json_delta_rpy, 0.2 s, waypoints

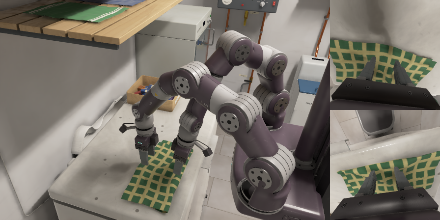R 339 21 59, 13 -1 -99, 5 100 0, 51. L 474 14 57, -8 1 -100, -5 -100 0, 51. Base. Camera 162 770 812, 26 -80 -54, -95 -32 2

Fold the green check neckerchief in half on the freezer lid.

{"right": {"position": {"x": 2.2, "y": 0.0, "z": -13.7}, "rotation": {"roll": -0.4, "pitch": 0.6, "yaw": -1.0}}, "left": {"position": {"x": -0.2, "y": -0.8, "z": -12.9}, "rotation": {"roll": -0.1, "pitch": -0.4, "yaw": -1.0}}, "base": {"forward": 0.0, "left": -0.2, "turn_left": 0.0}}
